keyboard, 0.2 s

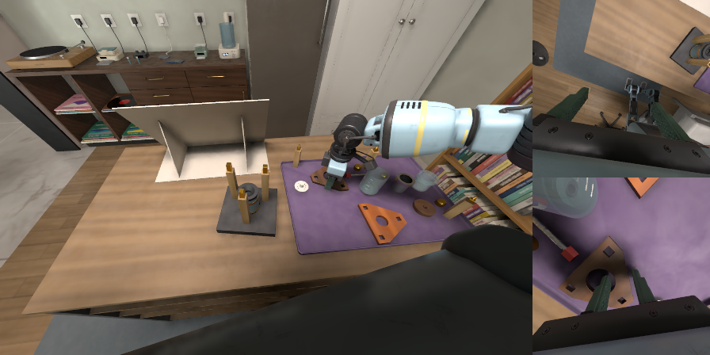R 220 481 390, 0 100 0, -39 0 -92, 38. L -343 122 46, 0 100 0, 97 0 26, 110. Base. Camera 505, 0 76 65, 100 0 0

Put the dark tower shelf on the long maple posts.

R> f5
